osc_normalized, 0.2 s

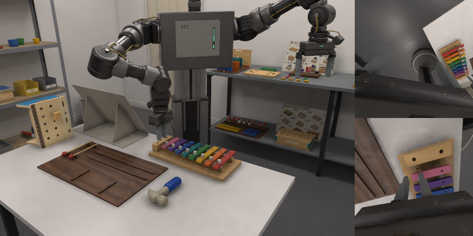R 331 -207 101, -2 0 -100, -68 73 1, 24. L 537 355 400, 0 0 -100, 0 -100 0, 110. Base. Camera 1507 -284 643, -93 12 -36, 14 99 -3

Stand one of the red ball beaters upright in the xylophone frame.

[-0.011, -0.215, 0.015, -0.005, 0.079, -0.184, 0.56, 0.000, 0.000, 0.000, 0.000, 0.000, 0.000, -1.00, 0.000, 0.000, 0.000]
